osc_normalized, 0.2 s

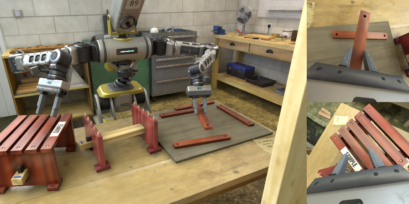R 456 -421 226, 39 -39 -83, -72 -69 -1, 60. L 494 225 118, 55 -20 -81, -34 -94 -1, 33. Base. Camera 1318 -362 580, -85 36 -38, 39 92 -2

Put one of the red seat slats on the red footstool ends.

[-0.003, -0.020, 0.005, -0.034, -0.012, 0.029, -0.09, 0.049, -0.261, 0.113, -0.001, 0.001, -0.213, 1.00, 0.000, 0.000, 0.000]
